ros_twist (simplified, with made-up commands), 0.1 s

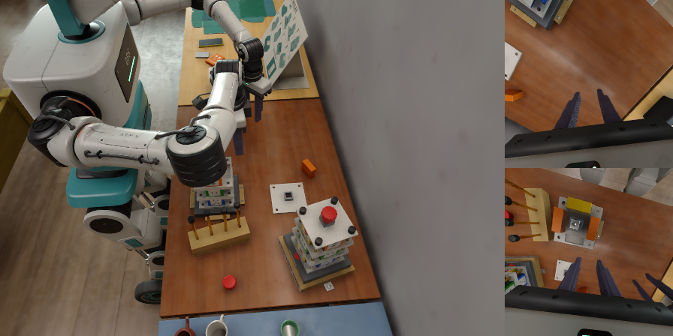R 399 -71 199, 4 2 -100, -8 100 2, 37. L 460 150 109, 0 0 -100, -69 72 0, 41. Base. Camera 391 -721 931, 5 61 -79, 100 -9 -1

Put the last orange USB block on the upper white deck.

right_twist: {linear: {x: 0.222, y: 0.024, z: -0.086}, angular: {x: 0.07, y: -0.15, z: 0.38}}
right_gripper: {position: 0.065}
left_twist: {linear: {x: 0.000, y: 0.000, z: 0.000}, angular: {x: 0.00, y: 0.00, z: 0.00}}
left_gripper: {position: 0.041}
cmd_vel: {linear: {x: 0.000, y: 0.000}, angular: {z: 0.00}}
